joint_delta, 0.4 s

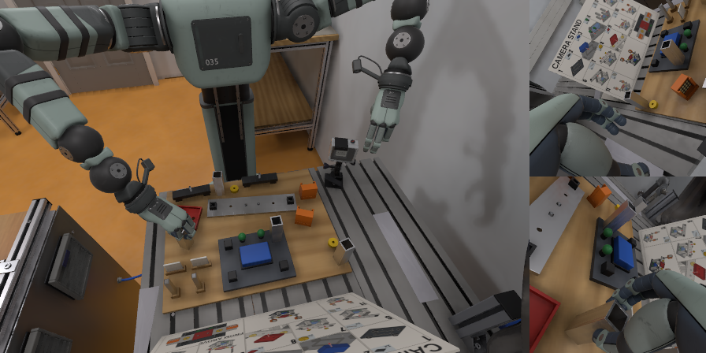R joints 115 44 35 106 13 -8 -87, 492 -172 79, 0 0 -100, 53 85 0, 24, tips 13 21 104, 20 58 105, 6 58 105, -8 34 55. L joints 171 66 11 126 40 -8 -68, 434 295 225, 1 1 -100, -87 50 -1, 45, tips 13 -10 104, 20 -68 105, 5 -68 105, -8 -34 56. Torso joints 744. Base. Camera 844 -40 635, -65 13 -75, 20 98 0

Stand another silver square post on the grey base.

R501501499501500500499482t502520494i499489497m499490496r500500497 L500500500500500500500499t500500500i500501500m500500500r500500500 B500500500
